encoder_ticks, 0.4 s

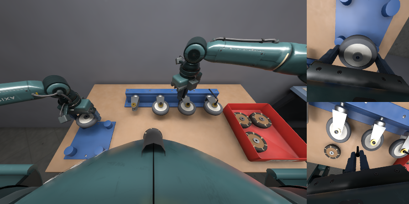R joints 97 37 -96 107 94 -86 -140, 433 -130 201, 0 0 -100, 49 -87 0, 12. L joints 103 72 -121 120 -96 71 47, 369 324 110, 1 0 -100, 0 100 0, 99. Torso joints 445. Base. Head 0 50. Camera 106 0 548, 64 0 -77, 0 -100 0
3148,2473,951,3263,3121,1065,451,12,3220,2871,668,3410,951,2858,2588,99,445,0,0,2048,2049,2616

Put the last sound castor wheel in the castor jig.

3148,2474,951,3264,3121,1065,451,0,3150,2691,705,3462,913,2837,2830,86,445,0,0,2048,2050,2616
